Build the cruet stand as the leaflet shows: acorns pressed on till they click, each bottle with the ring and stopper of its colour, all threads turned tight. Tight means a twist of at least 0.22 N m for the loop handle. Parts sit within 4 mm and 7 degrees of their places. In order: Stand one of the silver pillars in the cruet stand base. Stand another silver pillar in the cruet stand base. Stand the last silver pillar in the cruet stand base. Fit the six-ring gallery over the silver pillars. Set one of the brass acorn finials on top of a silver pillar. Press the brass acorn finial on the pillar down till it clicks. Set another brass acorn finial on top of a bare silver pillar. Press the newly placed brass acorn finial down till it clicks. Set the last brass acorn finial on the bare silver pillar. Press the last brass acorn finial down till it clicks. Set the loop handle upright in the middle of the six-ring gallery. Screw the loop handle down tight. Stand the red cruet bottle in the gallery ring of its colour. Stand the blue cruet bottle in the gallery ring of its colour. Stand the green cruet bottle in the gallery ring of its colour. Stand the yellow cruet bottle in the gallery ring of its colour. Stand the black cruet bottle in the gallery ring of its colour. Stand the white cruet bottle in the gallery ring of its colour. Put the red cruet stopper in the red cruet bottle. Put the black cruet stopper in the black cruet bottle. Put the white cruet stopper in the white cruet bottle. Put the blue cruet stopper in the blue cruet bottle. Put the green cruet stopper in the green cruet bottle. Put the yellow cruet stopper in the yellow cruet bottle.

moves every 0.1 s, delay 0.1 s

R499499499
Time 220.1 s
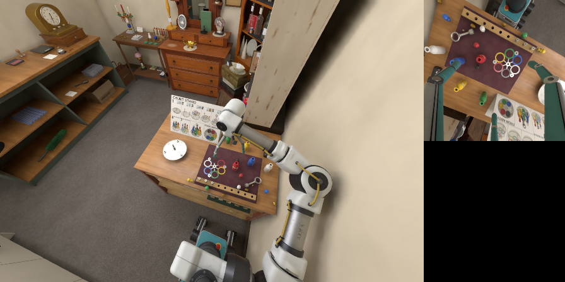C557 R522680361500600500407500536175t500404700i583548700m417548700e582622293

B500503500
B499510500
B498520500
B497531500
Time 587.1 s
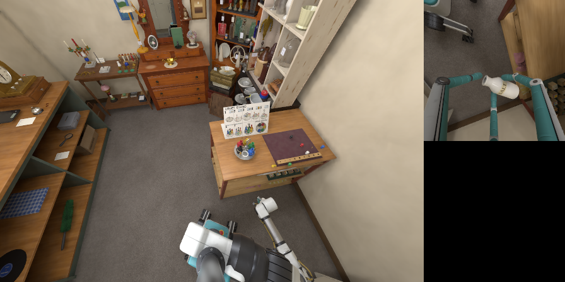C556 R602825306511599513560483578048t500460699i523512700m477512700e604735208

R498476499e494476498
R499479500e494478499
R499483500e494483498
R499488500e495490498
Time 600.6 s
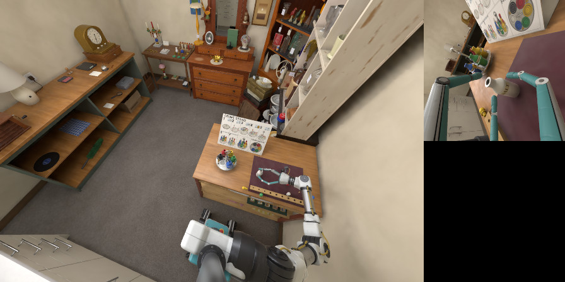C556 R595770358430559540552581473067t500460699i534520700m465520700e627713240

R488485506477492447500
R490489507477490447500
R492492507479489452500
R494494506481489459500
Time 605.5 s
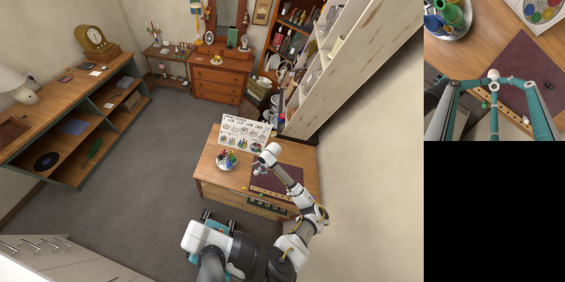C557 R582752356500600500600500499015t500486698i511507699m487508699e624695276

R442464490500467500500e501461524
R452471491500474500500e498468521
R466479493500483500500
R477486495499489501500
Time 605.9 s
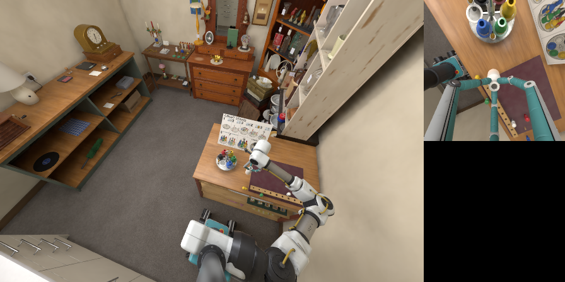C557 R566741353501600501595499532015t500486698i511507699m487508699e624684284

R487492497
R494496499i476487488
hold
Rt500519493i477487489m526481487
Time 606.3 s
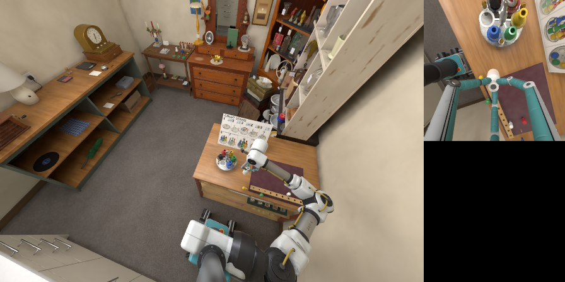C557 R563740353500600500593500536015t500486698i508507699m487509700e623683286

hold
hold
R485500502500495500500
R470501506501489500500
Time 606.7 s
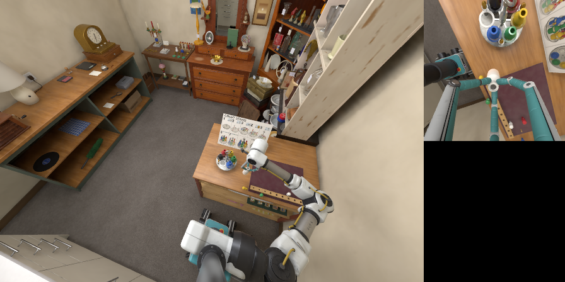C557 R561740353499600500592501538015t500486698i508507699m486508700e623683286

R449502511501478500500
R435503514501470499500i479487490m527481487
R427504516500464499500
R427504518500462500500
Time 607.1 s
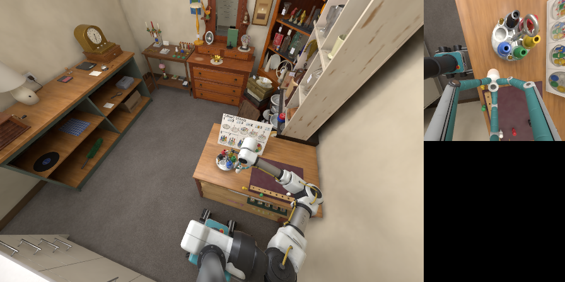C557 R540741358500600500574500567015t500485698i508506699m486508700e611684298

R435504521500464500500
R447503526501467500500e459493531
R463503535501471500500e464490526
R478504542501474500500t499519493m526480486
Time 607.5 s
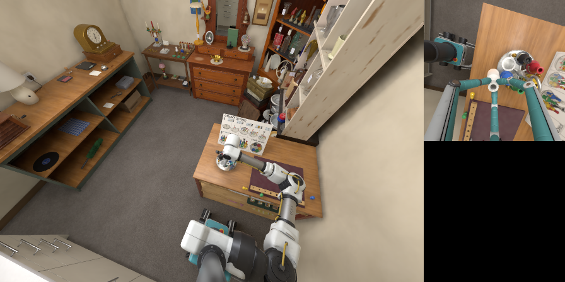C557 R525743365500600500548500588015t500485698i508506699m486508700e597683309

R489508541501479501500
R495513533501484501500
R498516519501490500500
R499515508
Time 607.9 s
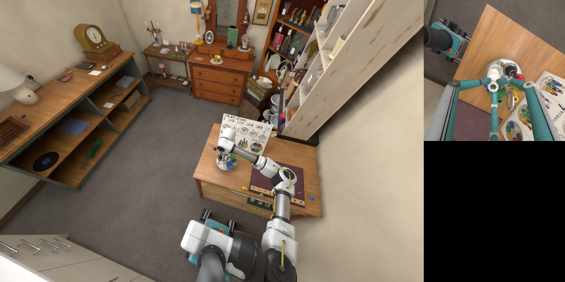C557 R523747377500600500528500596015t500485698i508506699m486508700e589681313

R499509502
R499504500t499519493i480487490m526480486
hold
hold
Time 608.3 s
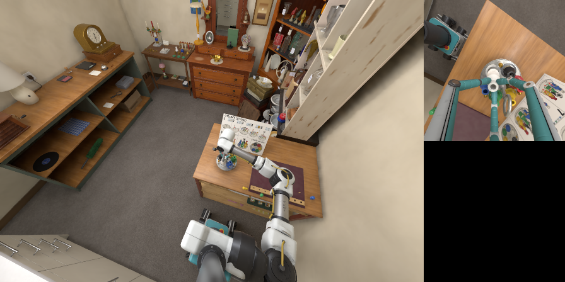C557 R523749378500600501527500596015t500485698i508506699m486508699e589683313

Rt499519493i481487491
hold
Rt499520493
hold
Rt499520493i482488492m526480486
hold
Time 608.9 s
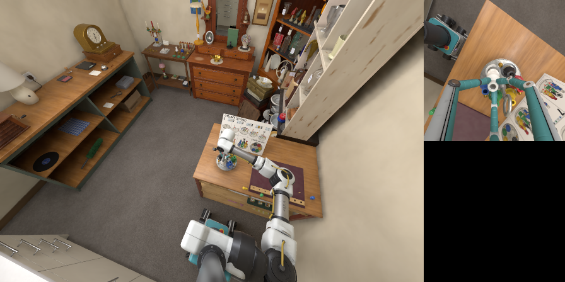C557 R523750378500600501527499596015t500485698i509505699m486507699e589683313

Rt499520493
Rt499520493
Rt499520493
Rt499520493m526479486
R498499499t499520493i483489492
R497500498t499520493
R495502497501500499500t499520493i483489493
R494503497t499520493
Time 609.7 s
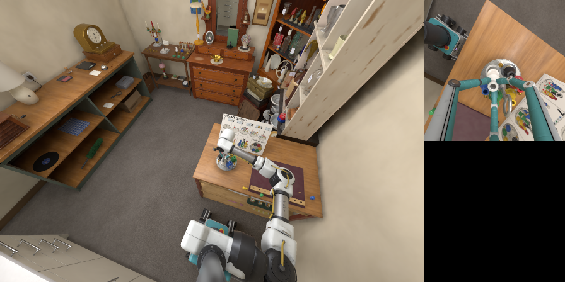C557 R522750378500600501527499596015t500485698i509506699m487507699e589683313

R494503497501500499500t499520493
R496502498501500499500t499520493
Rt498520493i484489493
R498499499t498520493
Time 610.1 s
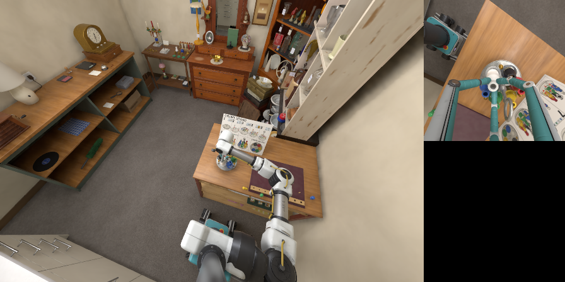C557 R521751377501600502527498596015t500485698i509506699m487507699e588684313

Rt498520493
Rt498520493
Rt498520493
Rt498520493m526478486
Rt498520493
Rt499520493
Rt499520493
Rt499520493
Rt499520493
Rt499520493i485489493
Rt499520493
Rt499520493
R499500500t499520493
R500501500501500501500t499520493m525477486
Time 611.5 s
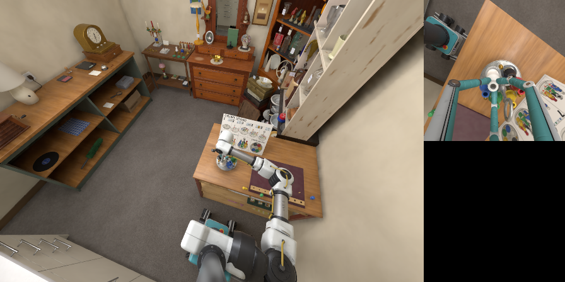C557 R521751377501600502527498596015t500485699i509505699m487507699e588684314

R500506500t499520493
R500512499t499520493
R499520499t499520493i485490494
R498525499t499520493
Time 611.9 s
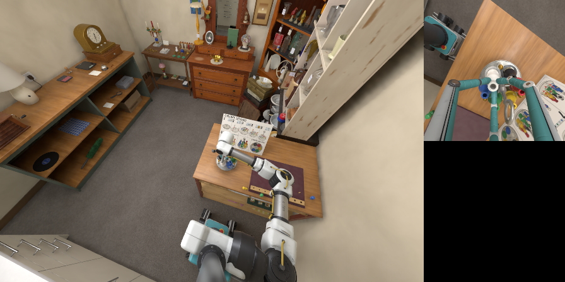C557 R522756377500600503527497596015t500485699i509505699m486507699e589686313

R498526499t499520493
R499523499t499520493
R499515499t499520493
Rt499520493
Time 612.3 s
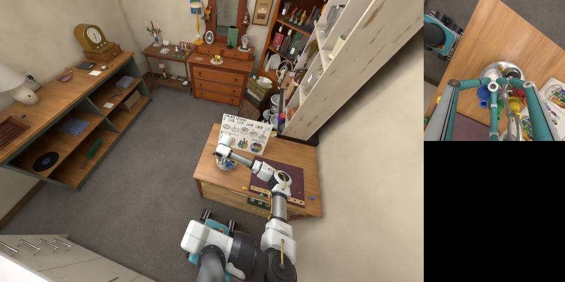C557 R521763377500600503527497596015t500484699i509505699m486507699e588690312

Rt499520493
Rt499520493
Rt499520493
Rt499520493i486490494
R499502499t499510497i493495497m513488494
Rt500501500i499500500m500500501
Rt500499500i501501500m499500500
Rt500499500i502501500m499501500
Rt500498500i502501500m499500500
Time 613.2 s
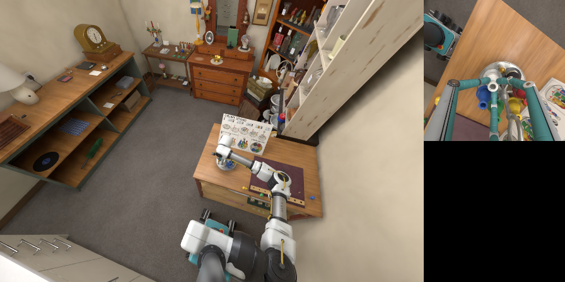C557 R522763378500600503527497596019t500482699i511507699m484508700e588690312

Rt500498500i502501500m498501500
Rt500493500i509505500m494503500
Rt500491500m494504499
Rt500495501m497503500
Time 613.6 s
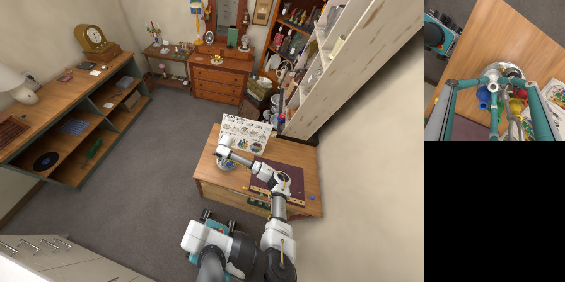C557 R522764377500600503527497596030t500477699i516510699m480510700e588690311

Rt500501501m500501500
R499492499t500503500i501500500e501493502
R499480499
R504467495
